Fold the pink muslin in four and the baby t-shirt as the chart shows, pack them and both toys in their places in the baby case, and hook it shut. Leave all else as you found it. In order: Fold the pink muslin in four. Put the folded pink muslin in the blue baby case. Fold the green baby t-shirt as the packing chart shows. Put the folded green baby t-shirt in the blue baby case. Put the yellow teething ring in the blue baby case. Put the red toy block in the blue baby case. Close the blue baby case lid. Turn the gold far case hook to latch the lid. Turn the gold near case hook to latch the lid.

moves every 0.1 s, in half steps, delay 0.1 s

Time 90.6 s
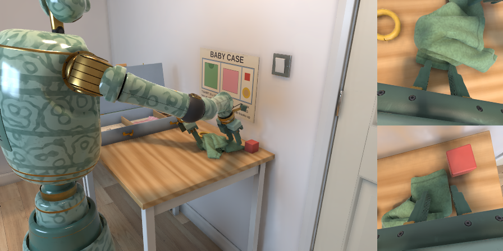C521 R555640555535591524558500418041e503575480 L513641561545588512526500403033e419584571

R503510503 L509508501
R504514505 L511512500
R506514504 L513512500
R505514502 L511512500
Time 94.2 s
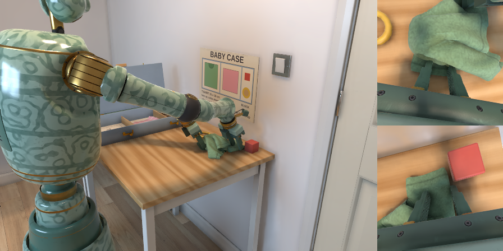C521 R557647557534591524558500418041e500577486 L517646561545588512526499403030e423581564

hold
R500500500499500498509 L500500500500500500503
hold
L500498500500500500497
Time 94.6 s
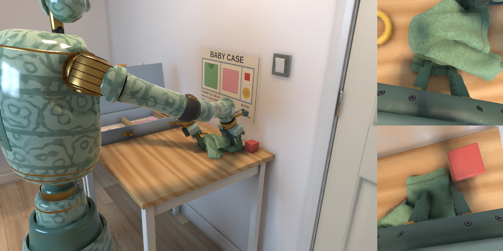C521 R557647557535591524558500418040e500577486 L517646562545588512526499403033e423581564

hold
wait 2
R500502500 L499500498
L499502498
R498502501
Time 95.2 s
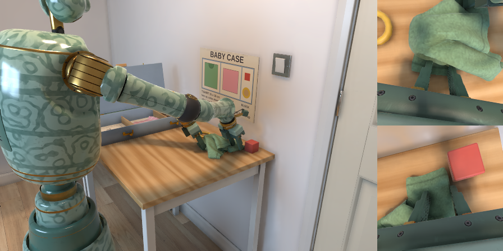C521 R557647557535591524558500418040e499577486 L517646561545588512526499403030e423581564

hold
L500500500
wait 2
R500504500
L500502500
